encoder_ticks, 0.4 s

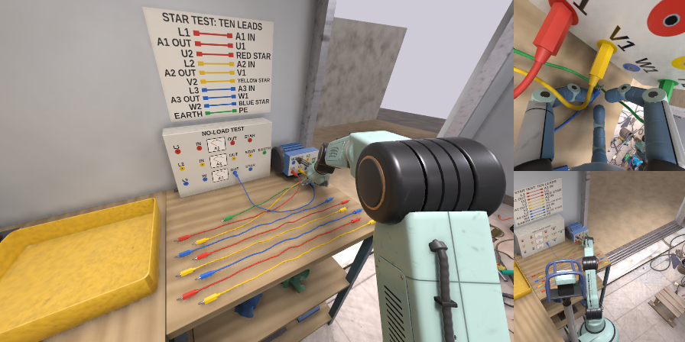R joints 31 16 88 16 26 48, 594 -322 873, 54 -29 -79, -6 -95 31, 20, tips 0 -18 133, 15 9 132, -16 9 133. Torso joints 40. Base. Head -24 30. Camera 100 173 1307, 79 -35 -51, -41 -91 0
2401,2231,3053,2231,2347,2595,20,0,-18,133,15,9,132,-16,9,133,40,0,0,2048,1774,2395

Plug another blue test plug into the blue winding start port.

2395,2248,3058,2216,2322,2619,20,0,-17,133,15,9,133,-15,9,133,40,0,0,2048,1775,2395
